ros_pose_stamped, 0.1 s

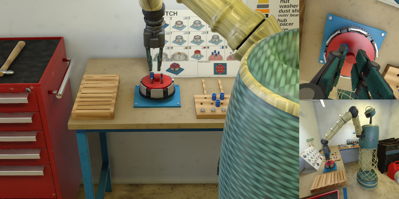R 596 -698 144, 0 1 -100, -95 -31 0, 20. Base. Camera 103 688 895, 30 -80 -53, -94 -34 -3
pose: {position: {x: 0.5957, y: -0.6975, z: 0.1441}, orientation: {x: -0.810, y: 0.586, z: 0.001, w: 0.003}}
gripper: {position: 0.0201}
base: {forward: 0.0000, left: 0.0000, turn_left: 0.000}

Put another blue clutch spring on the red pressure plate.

pose: {position: {x: 0.5495, y: -0.6923, z: 0.1496}, orientation: {x: -0.811, y: 0.586, z: 0.002, w: 0.003}}
gripper: {position: 0.0251}
